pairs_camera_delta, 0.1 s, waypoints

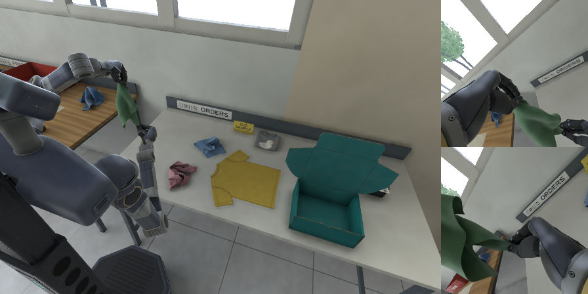R -421 -107 1193, -75 -43 50, 66 -48 58, 0, tips 15 38 126, 21 50 125, 4 49 125, -13 47 121, -28 49 110. L -436 -294 1010, 4 41 91, -19 90 -40, 0, tips 15 -41 122, 21 -55 124, 4 -55 125, -13 -51 122, -28 -53 109. Base. Camera 923, 4 -75 -66

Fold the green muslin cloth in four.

R: position x=+9 y=+0 z=-4 thumb thumb_x=+1 thumb_y=+15 thumb_z=-5 index index_x=-1 index_y=-7 index_z=-3 middle middle_x=+0 middle_y=-2 middle_z=-1 ring ring_x=+0 ring_y=+0 ring_z=+0 little little_x=+0 little_y=+1 little_z=+0 | L: position x=-2 y=+1 z=+2 rotation rx=-0.3 ry=+1.0 rz=-0.4 thumb thumb_x=+0 thumb_y=-3 thumb_z=-1 index index_x=+0 index_y=+3 index_z=-1 middle middle_x=+0 middle_y=+1 middle_z=+0 ring ring_x=+0 ring_y=+0 ring_z=+0 little little_x=+0 little_y=+0 little_z=+0 | base forward=+0 left=+0 turn_left=+0.0
